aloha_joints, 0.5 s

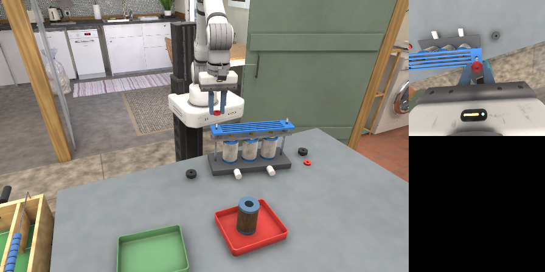R joints 22 18 96 0 66 -4, 534 -192 232, -1 0 -100, -31 -95 0, 25. Torso joints 494. Camera 1187 -577 583, -76 40 -51, 46 89 0
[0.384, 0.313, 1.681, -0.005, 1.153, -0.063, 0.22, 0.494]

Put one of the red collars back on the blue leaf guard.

[0.384, 0.326, 1.695, -0.005, 1.126, -0.063, 0.01, 0.494]
